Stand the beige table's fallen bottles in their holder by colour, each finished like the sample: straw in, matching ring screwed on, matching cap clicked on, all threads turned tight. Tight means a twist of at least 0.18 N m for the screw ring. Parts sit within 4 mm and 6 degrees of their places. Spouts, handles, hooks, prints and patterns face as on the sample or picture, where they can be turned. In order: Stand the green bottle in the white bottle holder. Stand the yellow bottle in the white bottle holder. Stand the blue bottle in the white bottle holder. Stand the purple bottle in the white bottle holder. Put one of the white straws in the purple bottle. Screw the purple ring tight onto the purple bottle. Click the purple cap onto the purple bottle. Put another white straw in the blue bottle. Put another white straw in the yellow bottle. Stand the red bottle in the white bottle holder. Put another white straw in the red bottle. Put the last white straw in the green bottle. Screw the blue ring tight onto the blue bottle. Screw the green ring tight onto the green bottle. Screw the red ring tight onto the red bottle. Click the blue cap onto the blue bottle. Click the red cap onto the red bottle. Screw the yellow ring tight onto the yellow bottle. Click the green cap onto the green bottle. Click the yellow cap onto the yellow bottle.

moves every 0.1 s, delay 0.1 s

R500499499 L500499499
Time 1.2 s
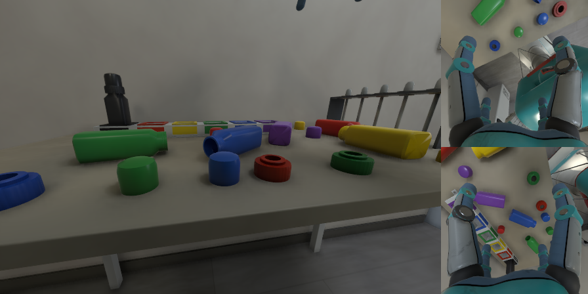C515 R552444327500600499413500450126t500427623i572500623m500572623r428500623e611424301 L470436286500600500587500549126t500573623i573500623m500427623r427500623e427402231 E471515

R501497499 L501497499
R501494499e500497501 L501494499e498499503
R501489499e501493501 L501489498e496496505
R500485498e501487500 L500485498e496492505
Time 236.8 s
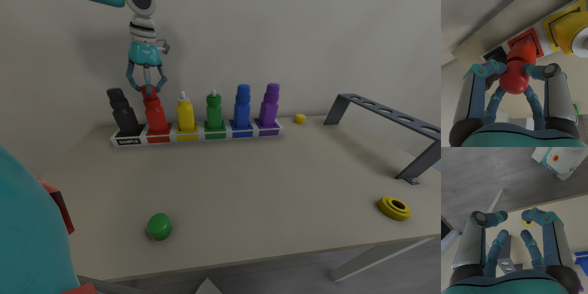C538 R613519257500600500440500580033t500477623i523500623m500523623r477500623e630464187 L445532372480598507591517537037t500524623i525500622m500473622r474500622e396467329 E538538

hold
hold
L499500500t500467477i458500467m499544466r543500466
L499503500t500466476i457500465m499545464r545500464
L500506499t500465475m499546463
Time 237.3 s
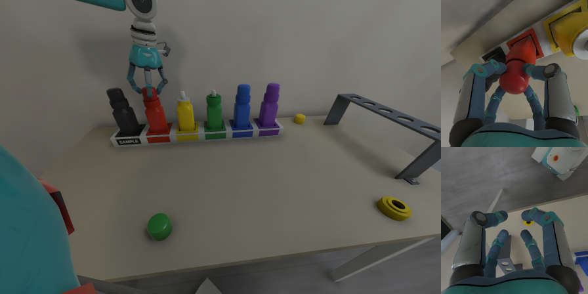C538 R613519257500600500440500580033t500477623i523500623m500523623r477500623e630464187 L445533372480598507591517537037t500524623i524500622m500473622r474500622e396467329 E538538

L499508499t500465475i455500463m499547461r546500462
L499511499499500500500t500464473i454500460m499548458r547500459
L499513499m499548458
L499515499t500463472i454500458r547500458
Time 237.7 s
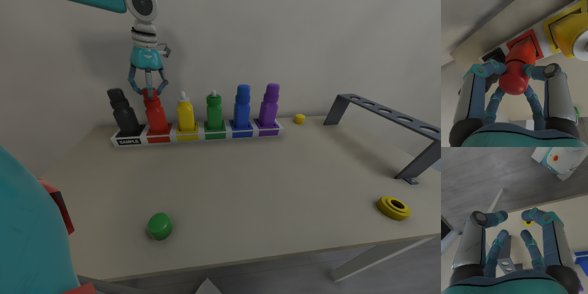C538 R613519257500600500440500580033t500477623i523500623m500523623r477500623e630464187 L445534373480598507591516538036t500523622i524500622m500473622r475500622e396468329 E538538

L498516499t500463471i453500457m500549457r547500457
L498517499
hold
L498518499
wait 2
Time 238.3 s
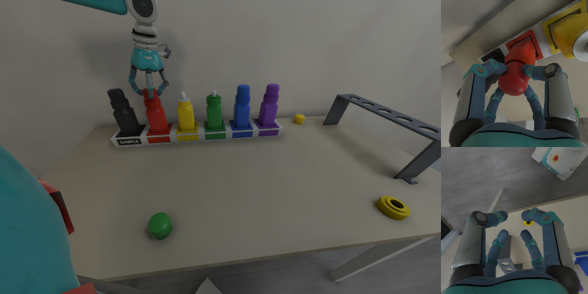C538 R613519257500600500440500580033t500477623i523500623m500523623r477500623e630465188 L445534373480598508591515538036t500523621i524500622m500473622r475500621e396468330 E538538

hold
R498504508500494500500t500492500i508500500m500507500r492500500 L498510499t500479489i470500484m500532484r530500484
R497511515499486500500t500484500i516500500m500516500r484500500 L498504499t500500501i499500500m500501500r501500500
R495519522499477499500 L499503500t500501500i501500500m500499500r499500500
R493524527500469499500r489500500 Li499500500r501500500
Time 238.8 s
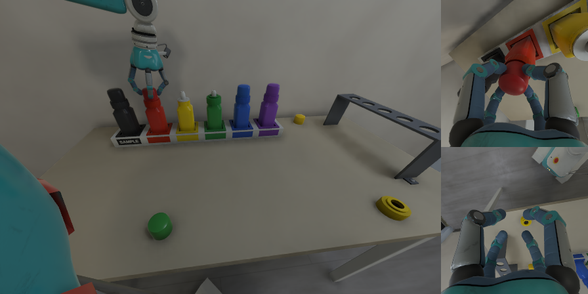C538 R612523261500600499429500571051t500467624i532500624m500532624r468500623e629468192 L445533373480598507591516537039t500524622i526500622m500472623r473500622e396468329 E538538

R491530532500462500500 Lt500501499i500500499m500500499r501500500
R491534536499457499500 L499500499t500500499i499500500m500501500
R491535537500456499500 L499490500t500506500i506500500m500496500r495500500
R491535537500456499500 L499478500t500509501i507500501m500495501r493500501
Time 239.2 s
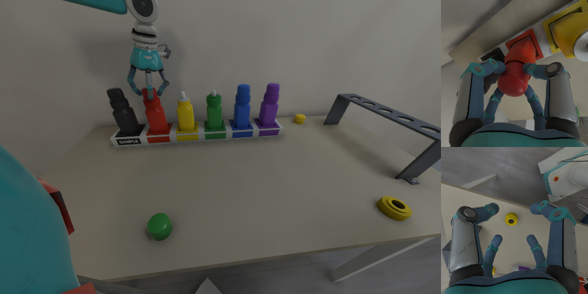C538 R609535273500600499404500528064t500461624i539500623m500539623r461500623e626474203 L445534372480598506591516537042t500526622i527500622m500470622r472500622e396468329 E538538

R491538536500456499500 L500464500500500499500i507500501r492500501
R492539534500458499500 L500458496499500498500t500504501i504500500m500498500r497500501
R493539529500465499500 L501464479498500495500i501500500
R495536522501473499500 L501477459497500492500m500501500
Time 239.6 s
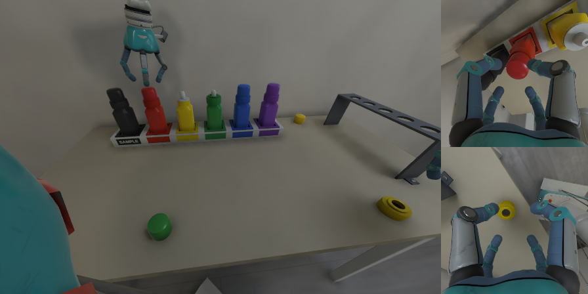C538 R605552289500600499406499465065t500461624i539500623m500539623r461500623e617483219 L445521372481598506591515537055t500534623i534500623m500466623r465500623e395462328 E538538

R497528511501484499500 L501489446497500492500
R498518504500493500500 L502498442497499492500
R500509501500497500500 L503503446496499493500
R500502500 L502504455497500494500
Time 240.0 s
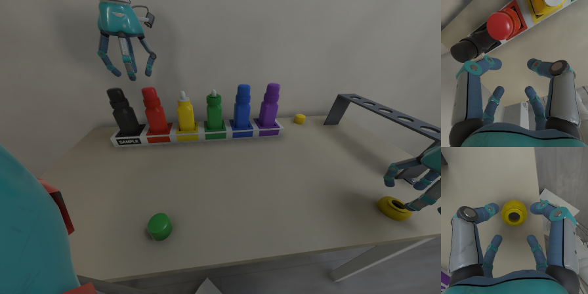C538 R603565295500600499419499441065t500461624i539500623m500539623r461500623e609490227 L446516351492600502593506537054t500534623i534500623m500466623r466500623e386448318 E538538

L501503468498500496500
L500501479498500497500
L500500490
hold
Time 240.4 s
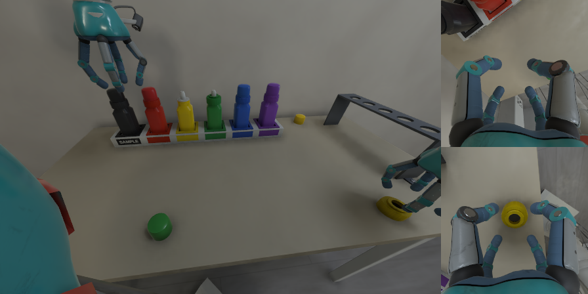C538 R603566295500600500420500440065t500461624i539500623m500539623r461500623e609490227 L447517336499600499593501537054t500534623i534500623m500467623r466500623e384439311 E538538

hold
hold
R497505500
R495512500
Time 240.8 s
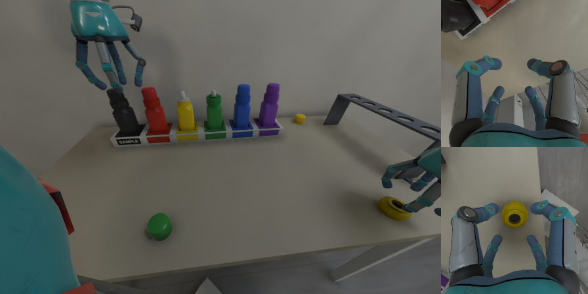C538 R603566295500600500420500440065t500461624i539500623m500539623r461500623e609490226 L447517336499600498593501537054t500534623i534500623m500467623r466500623e384439311 E538538

R496517499
R498518499
R499515500 L500499499
R499511500
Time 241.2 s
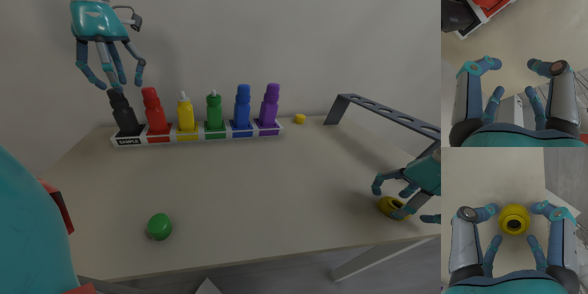C538 R602574295500600500420500440065t500461624i539500623m500539623r461500623e605495228 L447517336499600498593501537054t500534623i534500623m500467623r466500623e384439311 E538538

R499506500
hold
hold
Rt500505500i495500500m500496500r504500500
Rt500513500i488500500m500488500r512500500
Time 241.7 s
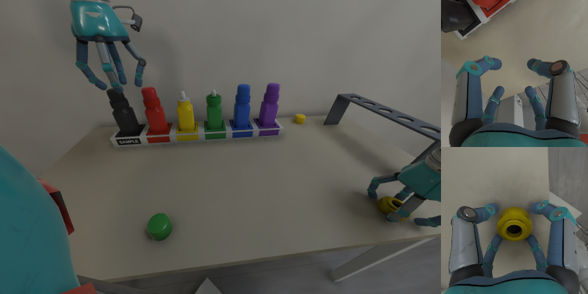C538 R601576295500600500420500440065t500461624i539500623m500539623r461500623e604496228 L447517336499600498593501537054t500534623i534500623m500467623r466500623e384439311 E538538

Ri488500500m500488500r512500500
Rt500506500i494500500m500492500r507500500
Rt500502499i498500499m500498499r502500499
R500499499t500509496i489500496m500489496r510500496
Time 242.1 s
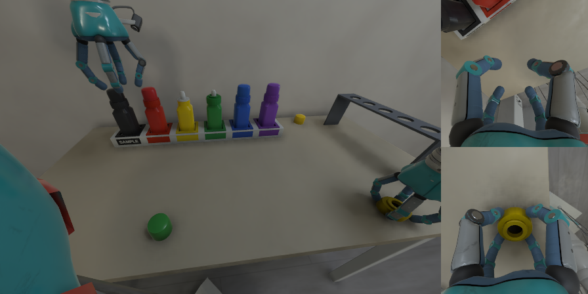C538 R601576295500600500420500440049t500470624i531500624m500532624r469500624e604496228 L447517336499600498593501537054t500534623i534500623m500467623r466500623e384439311 E538538

Rt500515494i480500492m500480492r519500493e501497501
Rt500518492i475500489m500474489r524500490
Rt500517493i476500490
Rm500475490
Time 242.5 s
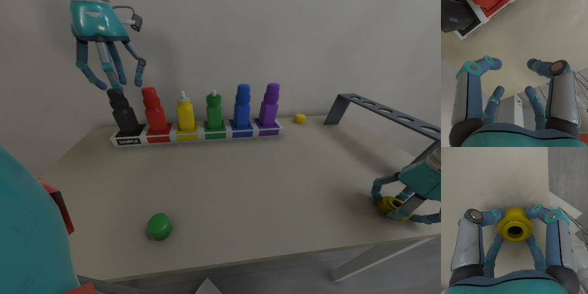C538 R602576295500600500420500440046t500472623i529500623m500532623r470500623e605495228 L447517336499600498593501537054t500534623i534500623m500467623r466500623e384439311 E538538

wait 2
R499489499
R499477499
R498462499501501500500
R496451497
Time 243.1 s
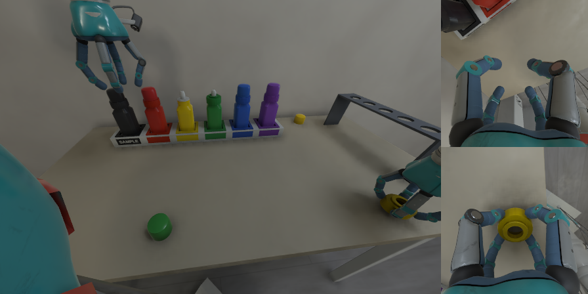C538 R601572295500600500420500440046t500472623i529500623m500532623r470500623e607493227 L447517336499600498593501537054t500534623i534500623m500467623r466500623e384439311 E538538

R494443495
R492439494
R490437493e513466494
R489437492e511465494
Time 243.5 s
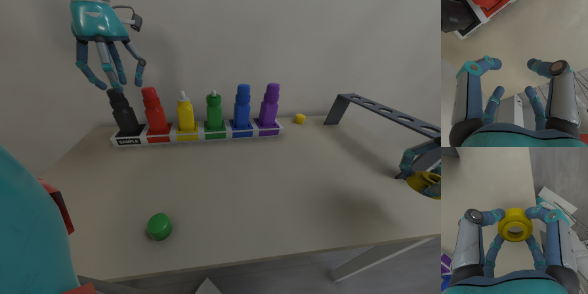C538 R599549294500600501419501441046t500472623i529500623m500532623r470500623e614481224 L447517336499600498593501537054t500534623i534500623m500467623r466500623e384439311 E538538

R489442493
R491451493
R493464495
R495476497
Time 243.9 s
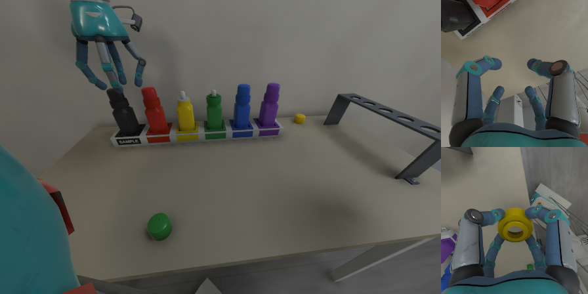C538 R595524291501600501420501441046t500472623i529500623m500532623r470500623e618468222 L447517336499600498593501537054t500534623i534500623m500467623r466500623e384439311 E538538

R498487498
R499495499
Rt500516494i477501491r523501491
hold
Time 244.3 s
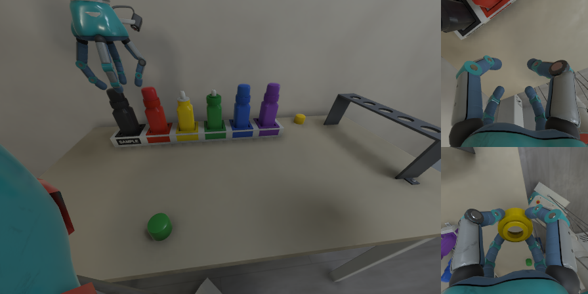C538 R594518290500600500420501441046t500472623i529500623m500532623r470500623e618465221 L447517336499600498593501537054t500534623i534500623m500467623r466500623e384439311 E538538

hold
Ri477501491r523501491
Ri477501491m500474490r523501491
R500500499i477501491r523501491
Ri477502491r523502491
Ri477502491r523502491
Ri477502491r523502491
